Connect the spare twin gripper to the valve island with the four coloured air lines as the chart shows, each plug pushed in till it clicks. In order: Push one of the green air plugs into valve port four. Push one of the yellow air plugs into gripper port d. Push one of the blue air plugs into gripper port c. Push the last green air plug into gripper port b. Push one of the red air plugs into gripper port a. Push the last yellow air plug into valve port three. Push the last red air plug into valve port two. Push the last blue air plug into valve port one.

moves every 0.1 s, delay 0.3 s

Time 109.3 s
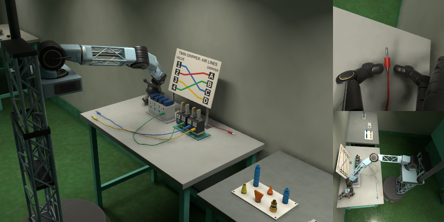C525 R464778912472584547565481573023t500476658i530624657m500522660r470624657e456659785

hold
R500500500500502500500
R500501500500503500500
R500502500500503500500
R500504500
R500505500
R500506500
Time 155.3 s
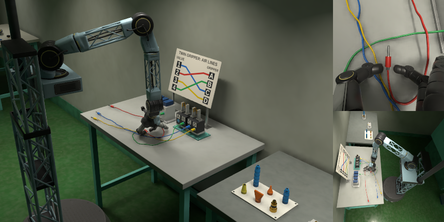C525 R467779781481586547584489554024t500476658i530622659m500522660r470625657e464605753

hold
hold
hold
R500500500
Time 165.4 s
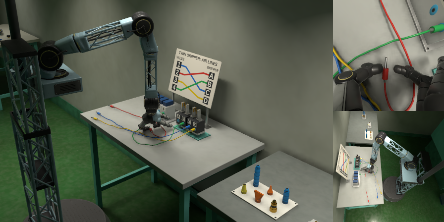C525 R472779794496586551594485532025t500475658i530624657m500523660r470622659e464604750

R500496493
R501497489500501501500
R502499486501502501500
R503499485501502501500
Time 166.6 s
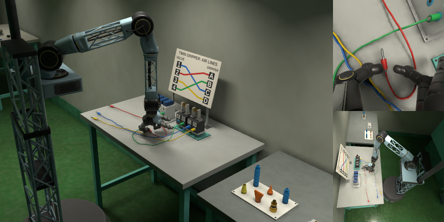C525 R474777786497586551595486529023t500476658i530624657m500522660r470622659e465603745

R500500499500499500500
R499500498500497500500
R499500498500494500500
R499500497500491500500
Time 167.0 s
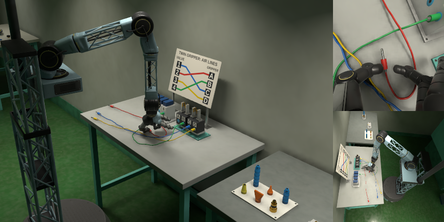C525 R474777786497586551595486529023t500476658i530624657m500522660r470622659e465603745

R499500497500490501500
R498500497500490501500
R498501498500491500500
R499502498500494500500
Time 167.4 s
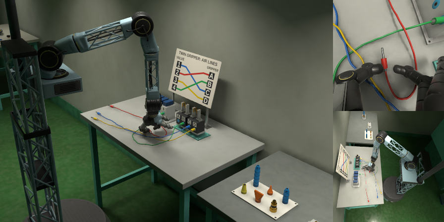C525 R473777785492586551591486538023t500476658i530624657m500522660r470622659e464603746

R500503499500497500500
R500505500
R500506500
R500506500
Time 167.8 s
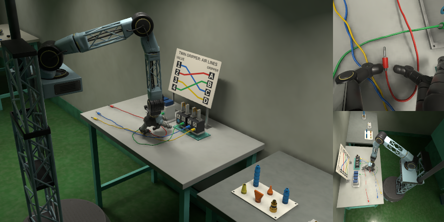C525 R472778784486586550587486547023t500476658i530624657m500522660r470622659e464604749

R500505500
R500500500
hold
R500500500t500500501
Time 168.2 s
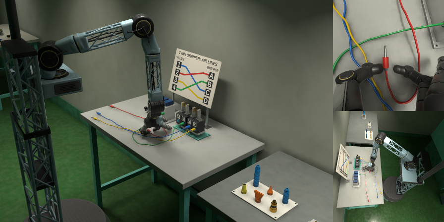C525 R472780784486586550587486548023t500476657i530624657m500522660r470622659e465606750

hold
hold
hold
hold
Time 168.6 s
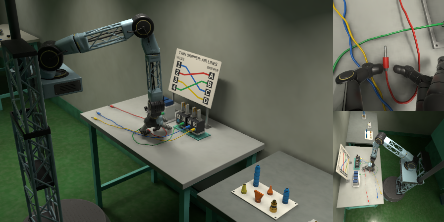C525 R472780784486586550587487548023t500476658i530624657m500522660r470622659e465606750

hold
R500500500t500502500m500499500r500502498
Rt500505500m500495500
hold
Rt500505500m500495500r500503497
Rt500504500m500495500
Rm500495500
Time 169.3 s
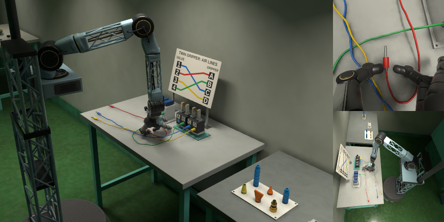C525 R472780784486586550587487548020t500477658i530624657m500521660r470622660e465606750

Rt500504499m500495500
Rt500501499m500495500
Rt500502498i500499501m500496498r500503497
Rt500504497i500495504m500493496r500501499
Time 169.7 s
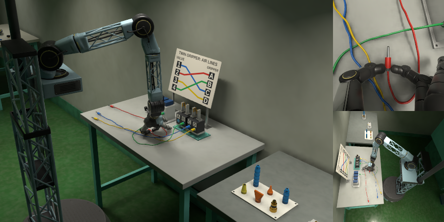C525 R472780784486586550587486548010t500482658i530624657m500514660r470621660e465606750

Rt500505498i500493506m500492496r500499501
Rt500506497i500492506r500498501
Ri500493506m500491495r500498501
Rt500507497i500492505m500490495r500498501
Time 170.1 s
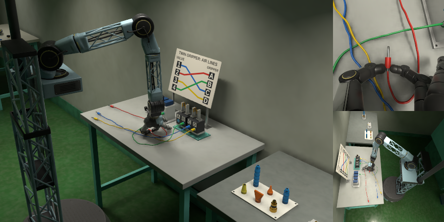C525 R473780784486586550587486548008t500482658i530623658m500513660r470620661e465606750

Ri500493505m500489494r500493505
Rt500507496i500496503r500493505
Rt500505497i500503498m500493495r500497502
Rt500500499i500510493m500500498r500507495
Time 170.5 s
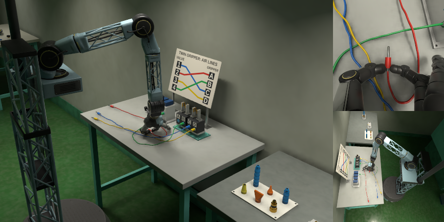C525 R472780784486586550587486548008t500482658i530614665m500513660r470617663e465606750

Rt500497499i500513490m500505499r500513490
Ri500511491m500506500
Rt500496500
hold
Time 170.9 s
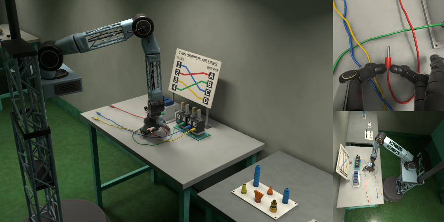C525 R472780784486586550587486548008t500482658i530614666m500514660r470613666e465606750

hold
Rr500501499
R500500499t500499501
R501500498
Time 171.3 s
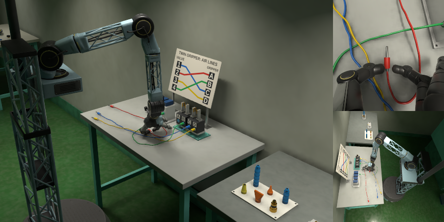C525 R473780784486586550587486548017t500479657i530625657m500519660r470624658e465606750

R501500498
hold
R500500499
Rt500504500m500497500
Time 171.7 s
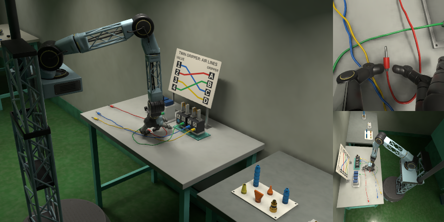C525 R473780784486586550587486548018t500478658i530625657m500519660r470625657e465606750

Rt500506500m500495500
hold
Rt500505500m500495500
Rt500504500m500495500
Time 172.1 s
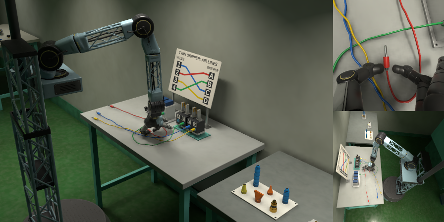C525 R473780783486586550587486548018t500478658i530625657m500519660r470625657e465606750

Rt500499500m500499500
Rt500504497i500497503m500492496r500497503
Rt500509494i500493506m500485491r500493506
Rt500513492i500493506m500480488
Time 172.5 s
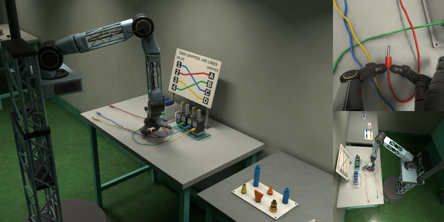C525 R473780783486586550587486548008t500483659i530625657m500514661r470625657e465606750

Ri500492506r500492506
Ri500492506r500492506
Ri500492506r500492506
Ri500492505r500492505
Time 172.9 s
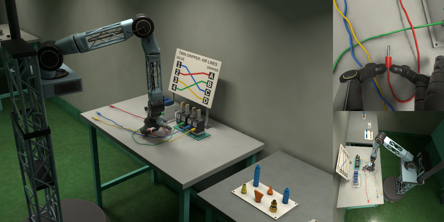C525 R473780783486586550587486548008t500483658i530620661m500514660r470619662e465606750

Ri500492505r500492505
Ri500492505r500492505
Ri500492505r500492505
hold
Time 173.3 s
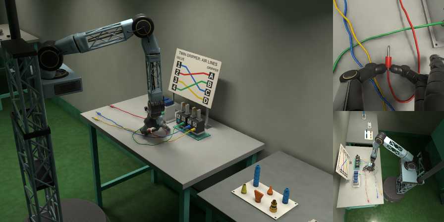C525 R473780783486586550587486548008t500483659i530610668m500514660r470610668e465606750

hold
R499498500
R500494501500501500500
R501489501500504499500
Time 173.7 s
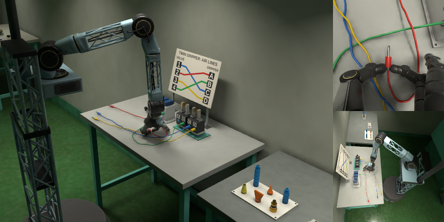C525 R473780783487586550587486548008t500483659i530601674m500514660r470607670e465606749

R503485502501507498500i500499500r500496502
R506482502502510496500
R507481503503513495500e498483474
R508482503503515494500i500497501r500497501e498485471
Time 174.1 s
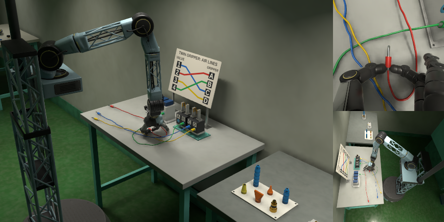C525 R473778783489586550588485546008t500483659i530600675m500514660r470602673e464603748

R507486503502515494500e497488489
R508489503502516494500e494491520
R510490505502517493500i500498501r500497501e492493536
R511492505501518492500
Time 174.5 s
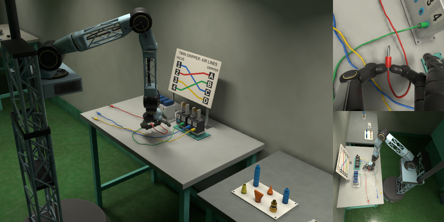C525 R476770785503584554593478529008t500483659i530598675m500514660r470599675e463597739

R512494502500518491500
R513496502500518491500
R513498503500518491500
R513498503499519492500
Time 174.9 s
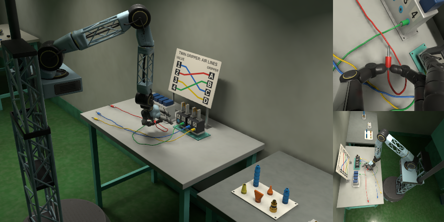C525 R480766786524582552595469506008t500483659i530595676m500514660r470595676e461593749

R514499502498519492500
R514501502497519492500
R514502502496519493500
R514502502496519493500
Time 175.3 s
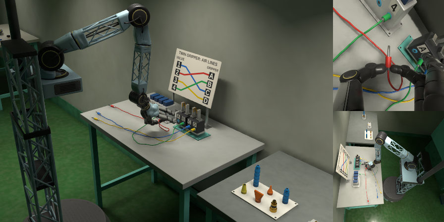C525 R486764787545578543589459482008t500483659i530595676m500514660r470595676e458595761

R514501503495518493500
R514502503494518494500
R514503503493519495500
R513503503493519496500
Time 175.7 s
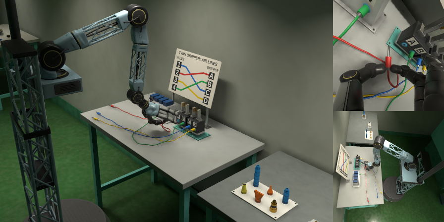C525 R493765787561575526578450462008t500483659i530595676m500514661r470595676e454597776

R513503503493519497500
R512503504493517498500
R510503504494515499500
R508502503495511499500
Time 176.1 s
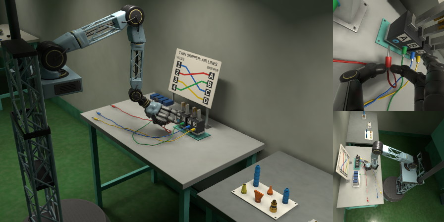C525 R498766787570572503562442448008t500483659i530595676m500514661r470595676e446601792

R505501502496507499500
R503501502497504499500
R502500502499502500500
hold
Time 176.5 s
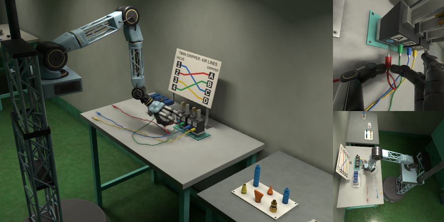C525 R502767787569570483550436441008t500483659i530595676m500514660r470595676e439604805

hold
R500500500
hold
hold
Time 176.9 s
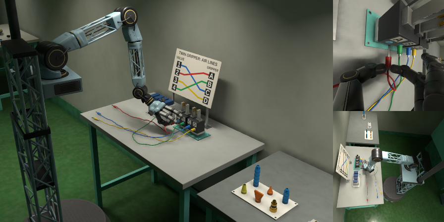C525 R503767788569570479548435441008t500483659i530595676m500514660r470595676e436605808

hold
Rt500515490m500476485
R501500501500499499500t500517489m500474483
R502500501500498499500m500473482
R503500502500498500500t500518488m500473481
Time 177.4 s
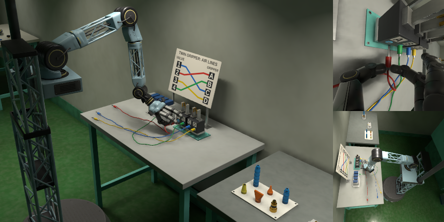C525 R503767788569570479548435441008t500483659i530595676m500514660r470595676e436605808

R503500503500498500500
R504500504
R504501503
R504500503
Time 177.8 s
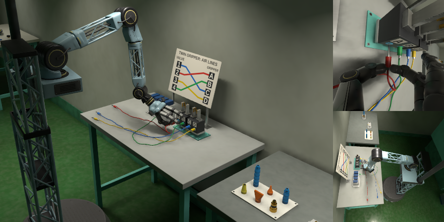C525 R504767788570569480549435442008t500483659i530595676m500513661r470595676e437605808

R504500503
R504500504
R504500503
R503500502e498501503
